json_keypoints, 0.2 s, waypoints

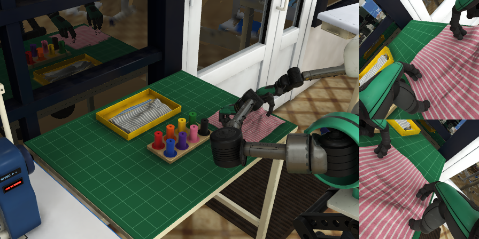R 560 -195 816, 2 0 -100, 98 20 2, 55, tips 15 13 124, 24 83 126, 7 83 125, -10 40 66, -21 39 59. L 563 -6 816, 2 -1 -100, -98 20 -2, 58, tips 15 -10 124, 24 -83 125, 6 -83 125, -10 -40 66, -22 -39 59. Base. Camera -236 1086 1764, 58 -58 -57, -69 -73 4
{"right": {"points": [557.7, -194.2, 935.6, 523.3, -202.2, 814.9, 596.9, -186.9, 816.4], "thumb": [15.2, 12.7, 124.2], "index": [23.7, 82.9, 125.6], "middle": [6.7, 82.7, 125.1], "ring": [-9.9, 40.4, 66.1], "little": [-21.5, 39.2, 59.3]}, "left": {"points": [561.0, -5.1, 936.1, 525.5, 2.0, 815.3, 601.4, -13.7, 817.0], "thumb": [15.0, -10.5, 124.4], "index": [23.7, -82.9, 125.4], "middle": [6.3, -83.1, 125.5], "ring": [-10.0, -40.2, 66.0], "little": [-21.6, -39.2, 59.2]}, "base": [0.0, 0.0, 0.000]}

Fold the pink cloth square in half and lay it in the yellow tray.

{"right": {"points": [558.0, -194.4, 934.1, 525.6, -202.1, 813.3, 596.2, -187.4, 815.0], "thumb": [15.4, 16.3, 123.8], "index": [23.7, 83.0, 125.6], "middle": [6.6, 82.8, 125.0], "ring": [-9.9, 40.5, 65.8], "little": [-20.9, 39.5, 58.4]}, "left": {"points": [560.2, -4.7, 938.4, 524.7, 2.4, 817.6, 600.4, -13.2, 819.2], "thumb": [14.9, -10.0, 124.4], "index": [23.5, -82.5, 125.9], "middle": [6.8, -82.9, 125.5], "ring": [-10.0, -40.2, 65.9], "little": [-20.9, -39.5, 58.4]}, "base": [-0.1, -0.1, 0.000]}
